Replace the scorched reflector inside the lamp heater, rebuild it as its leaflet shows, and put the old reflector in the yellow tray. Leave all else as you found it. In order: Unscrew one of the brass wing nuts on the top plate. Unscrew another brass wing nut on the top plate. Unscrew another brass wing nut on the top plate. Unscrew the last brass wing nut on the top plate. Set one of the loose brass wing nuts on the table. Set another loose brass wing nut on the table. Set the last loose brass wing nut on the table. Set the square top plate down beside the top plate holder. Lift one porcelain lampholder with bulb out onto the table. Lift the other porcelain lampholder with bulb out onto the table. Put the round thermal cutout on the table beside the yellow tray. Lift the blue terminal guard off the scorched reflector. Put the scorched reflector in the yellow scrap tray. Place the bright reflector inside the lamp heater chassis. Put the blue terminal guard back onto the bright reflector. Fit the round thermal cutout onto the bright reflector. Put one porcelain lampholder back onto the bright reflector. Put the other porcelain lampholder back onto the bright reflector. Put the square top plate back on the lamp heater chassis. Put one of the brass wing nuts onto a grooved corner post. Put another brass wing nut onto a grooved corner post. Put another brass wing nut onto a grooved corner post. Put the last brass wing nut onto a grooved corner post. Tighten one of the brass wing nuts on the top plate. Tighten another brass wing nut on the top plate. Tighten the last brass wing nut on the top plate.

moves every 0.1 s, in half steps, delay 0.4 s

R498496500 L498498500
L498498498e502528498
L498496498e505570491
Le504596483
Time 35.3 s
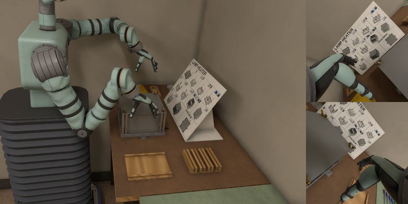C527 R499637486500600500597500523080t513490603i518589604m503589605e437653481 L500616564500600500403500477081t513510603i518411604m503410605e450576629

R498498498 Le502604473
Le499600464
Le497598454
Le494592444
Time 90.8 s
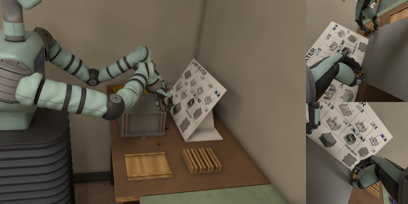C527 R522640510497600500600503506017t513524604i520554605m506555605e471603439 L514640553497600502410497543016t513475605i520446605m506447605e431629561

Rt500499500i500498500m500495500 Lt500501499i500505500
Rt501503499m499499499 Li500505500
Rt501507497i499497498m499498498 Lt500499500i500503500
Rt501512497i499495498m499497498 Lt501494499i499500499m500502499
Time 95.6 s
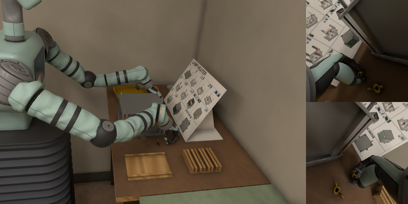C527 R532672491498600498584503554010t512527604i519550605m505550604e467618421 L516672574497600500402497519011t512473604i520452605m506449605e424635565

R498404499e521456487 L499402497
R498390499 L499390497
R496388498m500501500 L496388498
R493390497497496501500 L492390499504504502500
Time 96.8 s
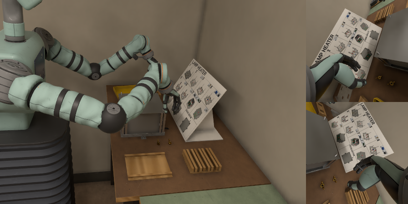C527 R527630489501599489577506564031t513517604i520561605m505562605e475598414 L510630574496599511405493531032t513483604i520439605m506438605e431624570

R454500484477470497500 L452500494523530508500
R454500484477470498500 L451498496524530506500
R454498486477470498500 L451498496522530505500e469494541
R454498486477470498500 L453500497521530507500e463478558
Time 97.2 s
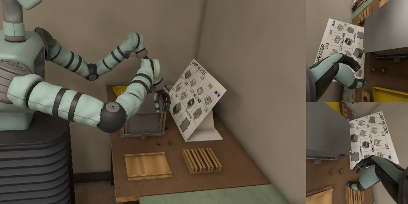C527 R517629485507596473561517577031t513517604i520561605m505562605e475596411 L501629574497596528415483549032t513483604i520439605m506438605e427627573

R456498485477472498500 L453500497521530507500e466478553
R458500486477472498500 L453500497518528508500
R462500488481476498500 L460500498516526507500e476486531
R476498490489486500500 L475500498511516505500e482486525
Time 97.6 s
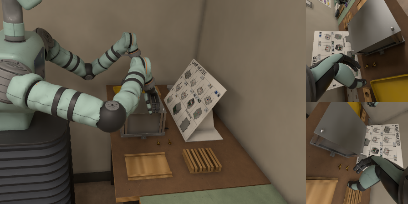C527 R508629481518590460543530585031t513517604i520561605m505562605e475594409 L491629574502589545428470563032t513483604i520439605m506438605e420628579

R490498493496494500500 L488500497505506502500e491488516
hold
R498498499
L498496499
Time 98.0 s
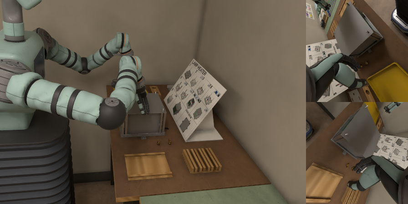C527 R500629478530582451526543587031t513517604i520561605m505562605e475591408 L482629574509582557444457571032t513483604i520439605m506438605e413624589

hold
hold
hold
Lt504498500i501496501m500499500
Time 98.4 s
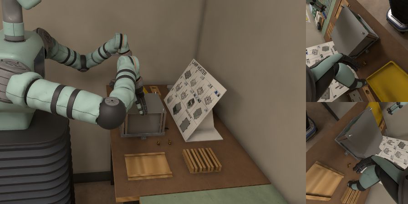C527 R499629478531581450523545586031t513517604i520561605m505562605e475591408 L481629574510580559447454571032t513483604i520439605m506438605e412622591

Lt524487498i501482500m500489503
Lt541469488i502462493m500467501
Lt540453474i502451481m499451493
Lt519446463i501460478m498449482
Lt497455466i500479485m498468484
Li500492493
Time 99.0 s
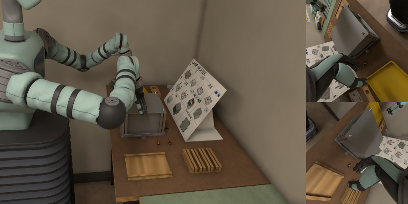C527 R499629478531581450523545586031t513517604i520561605m505562605e475591408 L480629574510580559447454571033t519481605i520433606m506436606e412622591

Lt491488491i500495495m499492492
Lt495496498m500494494
Rt504501501i501504500 Lt496498500
Rt524513498i502520499m500511502 Lt497499501m500497498
